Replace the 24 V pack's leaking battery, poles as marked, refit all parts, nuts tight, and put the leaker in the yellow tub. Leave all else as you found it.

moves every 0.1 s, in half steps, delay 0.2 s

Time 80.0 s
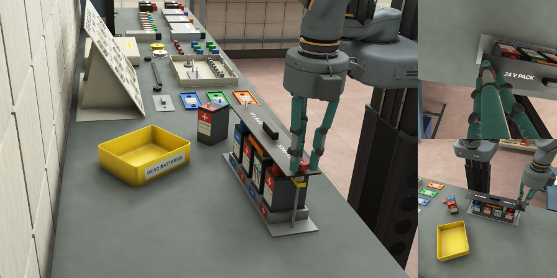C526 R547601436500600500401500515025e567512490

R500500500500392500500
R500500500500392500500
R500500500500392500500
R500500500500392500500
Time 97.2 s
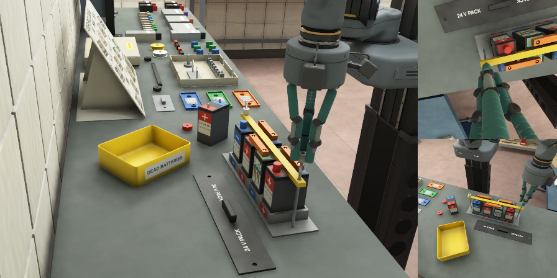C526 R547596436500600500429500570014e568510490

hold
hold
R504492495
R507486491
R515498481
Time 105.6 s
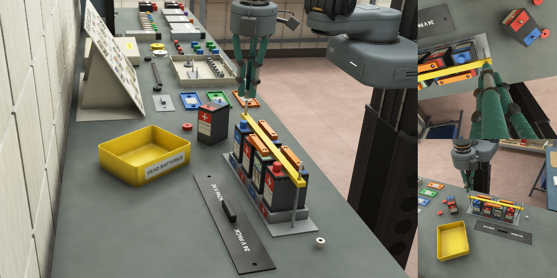C526 R527596509500600500429500570014e560485541

R470492515
R449506523
R431520533
R415528540
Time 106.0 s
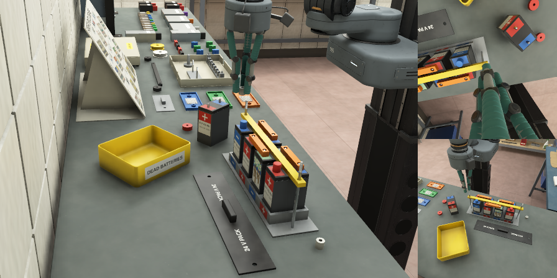C526 R521595512500600500429500570014e556486542

R410534544
R410538544
R415548540
R423562536
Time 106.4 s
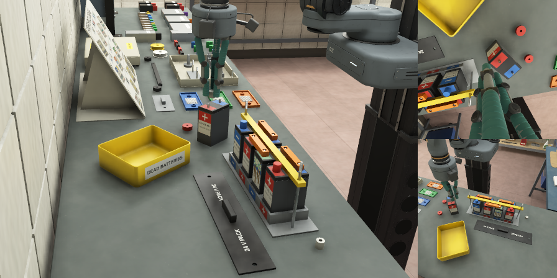C526 R502602520501600500429501570014e541493544

R437576529
R454588520
R469592514
R482584506
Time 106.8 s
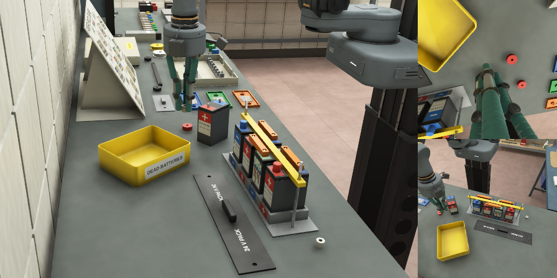C526 R488618527501600501429500570014e526505545

R493568502
R498546499
R501526498499500502518
hold
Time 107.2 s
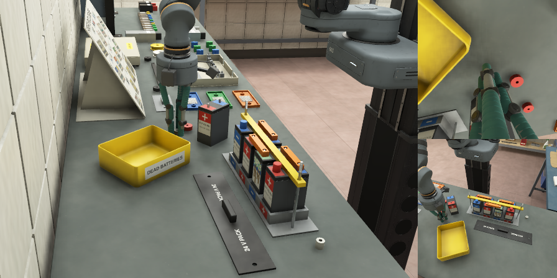C526 R485634528500600500429500570014e520515543

hold
R501500498
hold
hold
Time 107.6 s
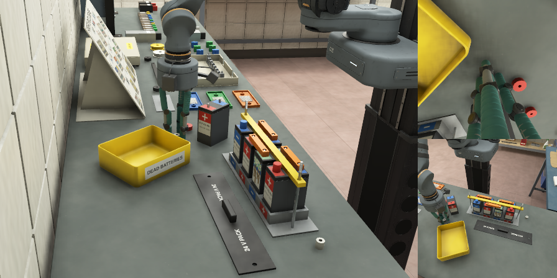C526 R485635528500600500429500570032e519516543

hold
hold
R500476500
R500452500
R500434500
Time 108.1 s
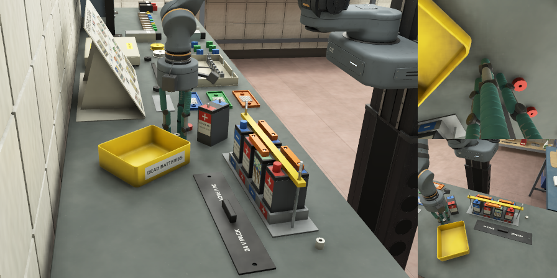C526 R485633528500600500429500570032e520514544

R502426497500500500540
R507426488500500503540
R518430474499500504540
R531436453499500504540
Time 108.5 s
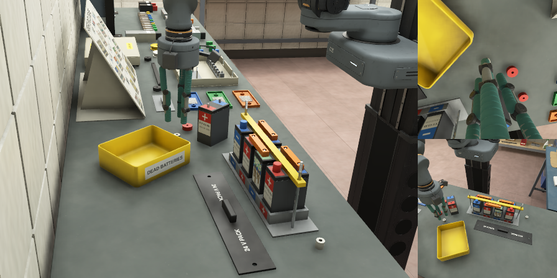C526 R486618527498600499429499570036e527504545

R543444435499500504540
R551456418499500504540
R556466412499500504540
R560476410499500504540
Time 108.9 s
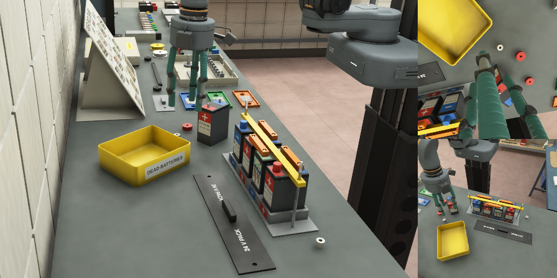C526 R495605513494600498429497570070e539496540

R560480410499500504500
R559482409499500504500
R559484409499500504500
R560486407499500504500
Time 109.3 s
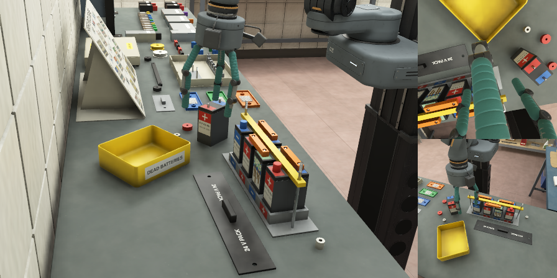C526 R508600494490599497429495570106e550493529

R558486410498500506500
R552490421498498506500
R541496438498500506500
R524510463499500504500
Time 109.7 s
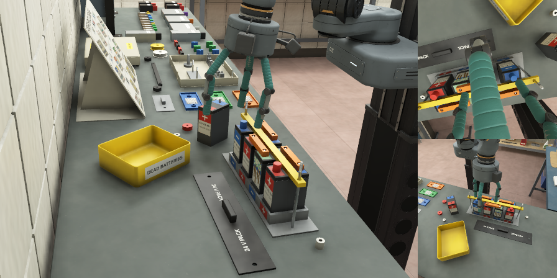C526 R521597475486599496429492570110e560492519

R512520481
R502516494499500502500
R501506498
hold
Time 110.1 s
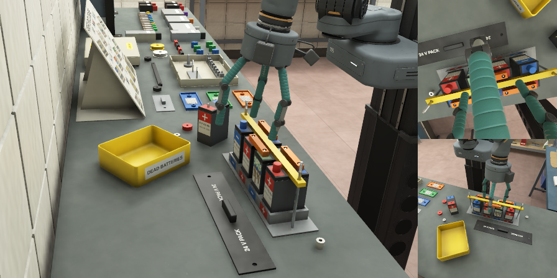C526 R525600469483599496430491571110e562494514

hold
R500512500
R500526500
R500532500500498500500
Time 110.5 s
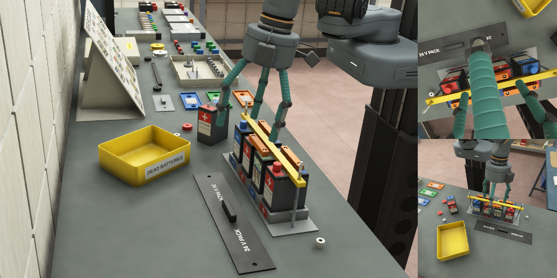C526 R525601469483598496430491571110e562494514

R500530500
R500526500
R500520500
hold
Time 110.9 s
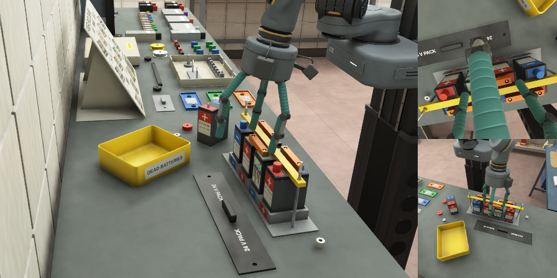C526 R525607469483599496429491570110e560497511

R500504500
hold
R500500500500500500478
hold
hold
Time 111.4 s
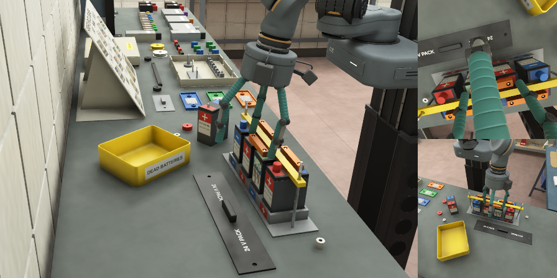C526 R525609469483598496429491570110e560497510

hold
hold
hold
hold
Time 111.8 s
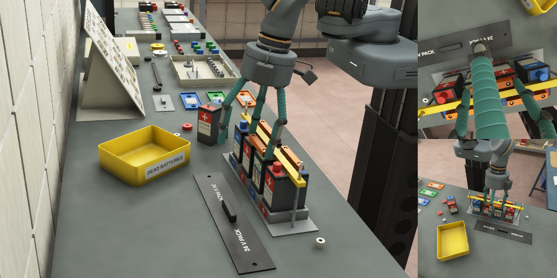C526 R525609469483598496429491570098e560497510

hold
R499496502
R499488502
R500480500
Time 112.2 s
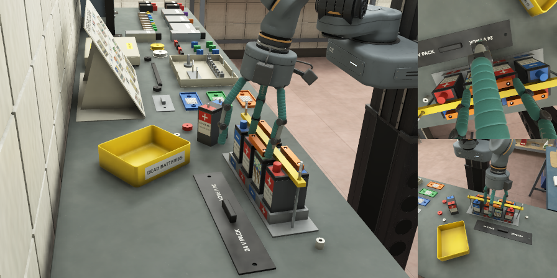C526 R525609469483599496429491570097e560497511

R500478500
R500484500
hold
hold
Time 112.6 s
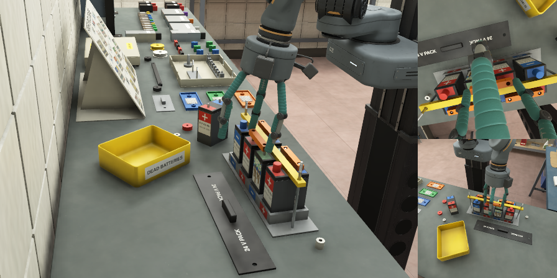C526 R525605469483598496429491570097e561495512

R500500500
hold
R497496498
R490492497
R475500496
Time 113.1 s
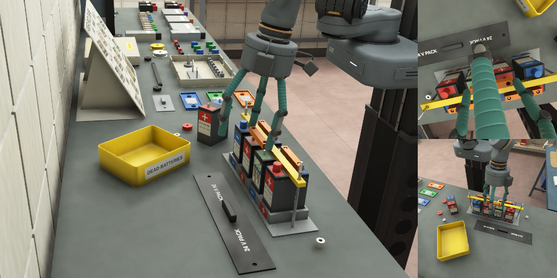C526 R525604469483598496429491570097e561495512

R457516494
R439534490
R424548486
R416556485
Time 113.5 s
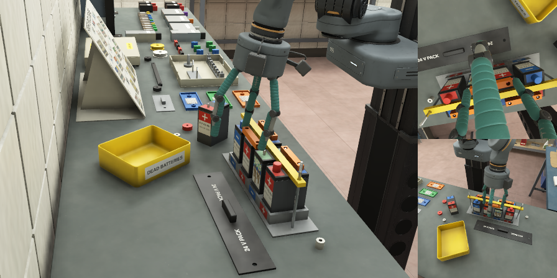C526 R518606468484599496429491570097e555500510

R413556485
R414556483
R418558484
R431558487
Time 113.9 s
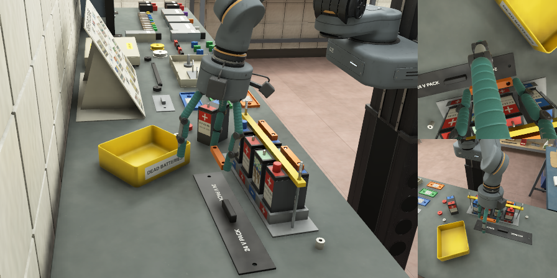C526 R500618464484599497429491570097e542516505

R453556491
R477548494
R491538495
R498524499499500502512
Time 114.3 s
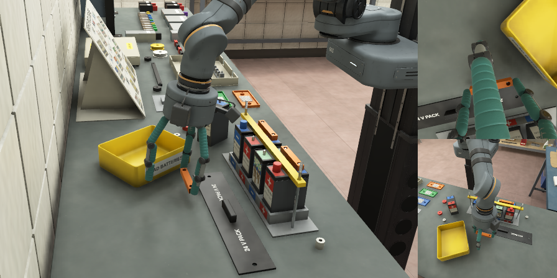C526 R487631462484599496429491570097e535531503

hold
hold
hold
hold
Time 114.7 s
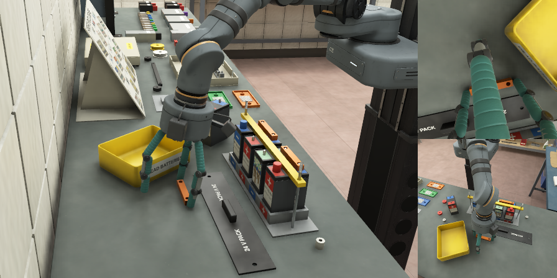C526 R487635462483598496429491570108e534533502

hold
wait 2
R504478498
R511452499
R531430496
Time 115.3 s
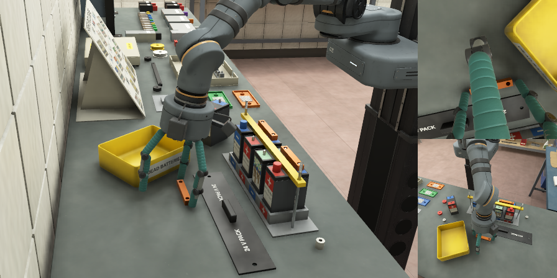C526 R487634462483599496429491570109e535532503

R552422495
R573424491
R584432490
R593438489
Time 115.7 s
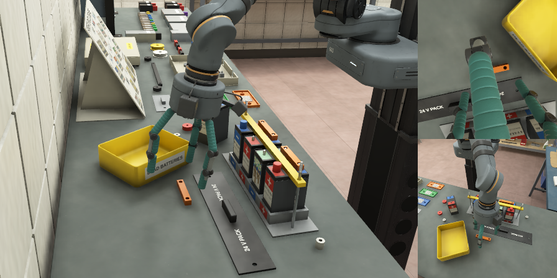C526 R495619461483598495429491570109e543516504

R595440488
R597444490
R598446488
R595450488
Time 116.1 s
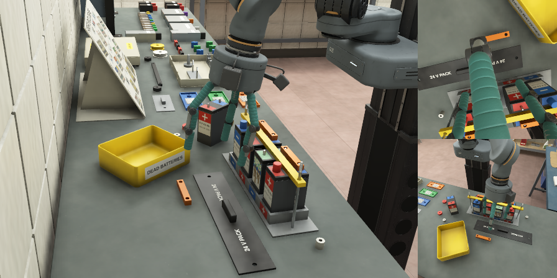C526 R515605459482598495429491570109e557502506

R589460491
R573480491
R553500494
R529520495
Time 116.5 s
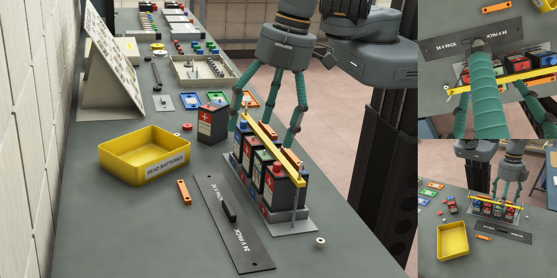C526 R535595457483598495429491570109e569494508

R514530498
R504522501
hold
R500500500
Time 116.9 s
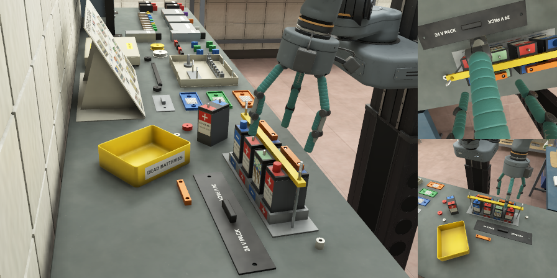C526 R541600456483598496429491570109e571495506

hold
R500502500
R500514500
R500526500
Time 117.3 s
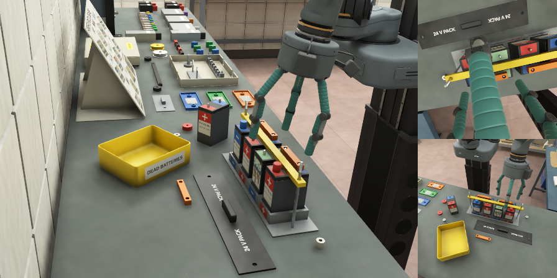C526 R541600456483598496429491570109e571495506

R498530499
R498530499
R500526500
R500520500
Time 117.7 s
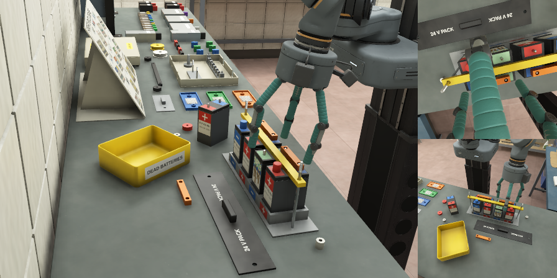C526 R541606456483599496429491570109e569498503

R500512500
R500504500
hold
R500498500500500500479
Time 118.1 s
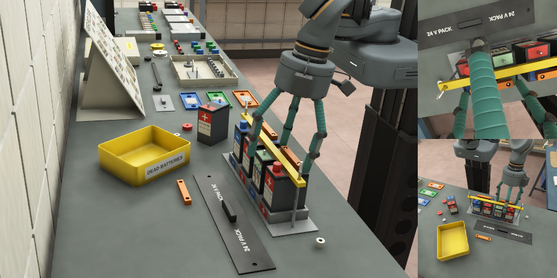C526 R541609456483598496429491570109e569499502

R500500500
hold
hold
R500500500
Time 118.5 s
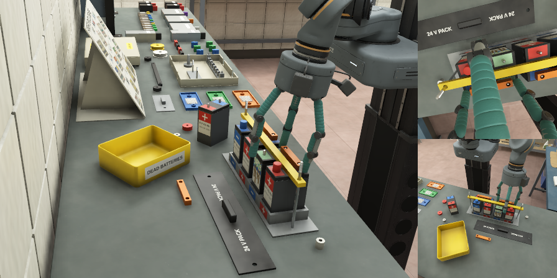C526 R541609456483598496429491570098e569499502

hold
hold
hold
R500498500
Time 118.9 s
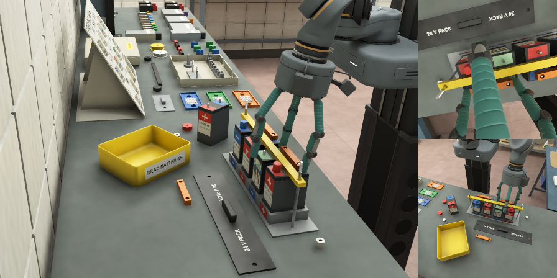C526 R541609456483599496429491570097e569499502

R500492500
R500484500
R500480500
R500480500
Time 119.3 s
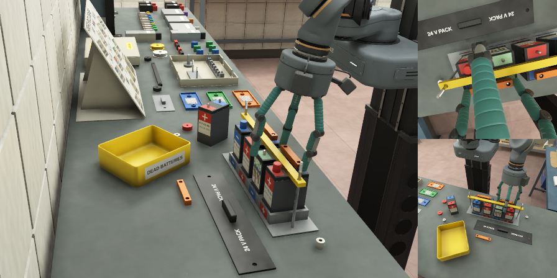C526 R541607456483598496429491570097e569498503

R500488500
hold
hold
R495486506500504500500
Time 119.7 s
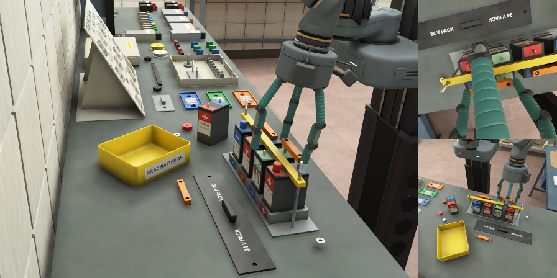C526 R541604456483598496429491570097e570497504

R488472516500508500500
R473474537500510500500
R458482556500510500500
R445492574498510499500
